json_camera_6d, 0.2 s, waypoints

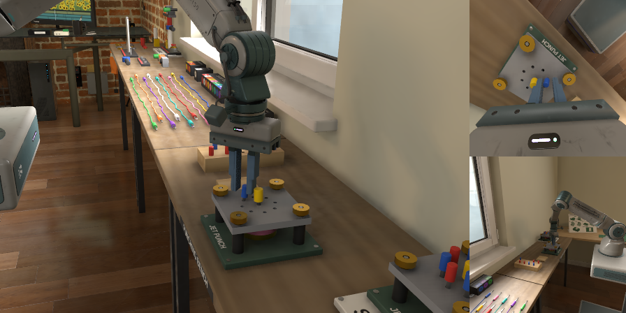R 15 49 815, -2 94 35, -89 -18 43, 19. Base. Camera 428, 2 -94 -35
{"arm": {"position": [0.015, 0.049, 0.815], "rotation": [-0.462, 0.306, -0.832, -0.887, -0.179, 0.426], "gripper": 0.019}, "base": [0.000, 0.000, 0.000]}

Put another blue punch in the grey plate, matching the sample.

{"arm": {"position": [0.015, 0.046, 0.814], "rotation": [-0.462, 0.306, -0.832, -0.887, -0.179, 0.426], "gripper": 0.019}, "base": [0.000, 0.000, 0.000]}
